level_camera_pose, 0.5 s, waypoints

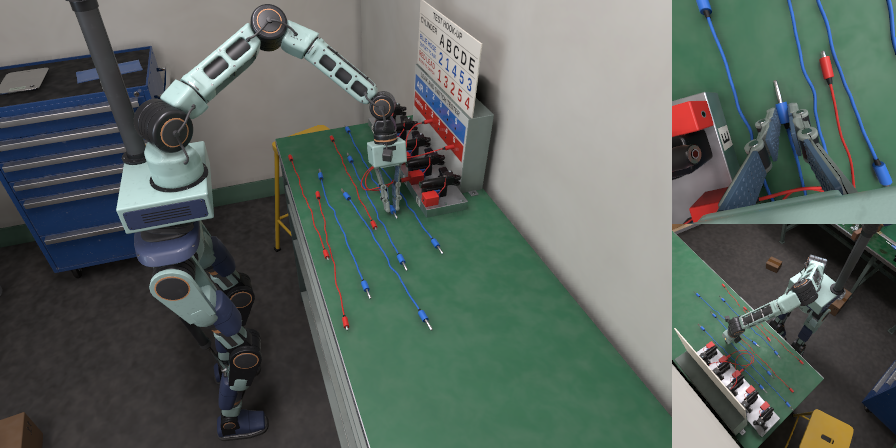R 108 883 1140, 7 96 -28, -97 0 -23, 13. Base. Camera 1772, -4 64 77, 100 6 0
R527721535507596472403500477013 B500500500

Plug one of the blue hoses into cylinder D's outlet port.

R524703544520596479427500432000
